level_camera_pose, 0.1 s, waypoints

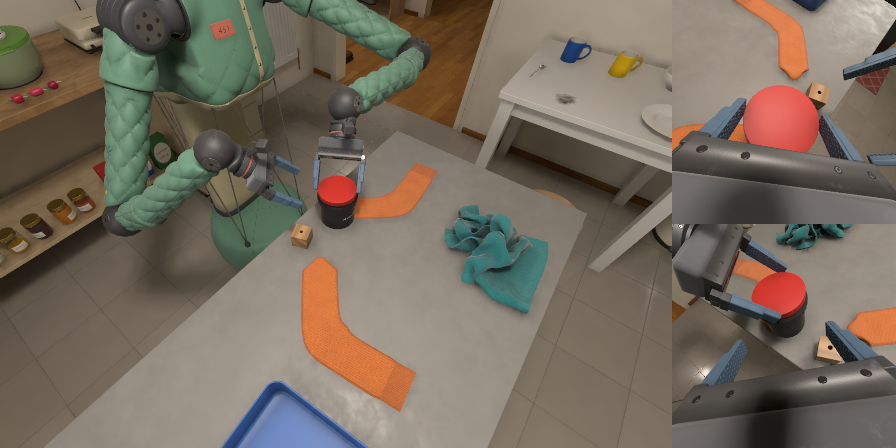R -104 597 600, 78 61 8, 11 0 -99, 110. L 2 612 612, -10 66 -74, -99 0 14, 101. Camera 729, 0 78 62, 100 0 0
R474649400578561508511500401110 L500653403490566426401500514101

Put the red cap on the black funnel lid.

R474649400578562508511500401110 L500655403490566426401500514091
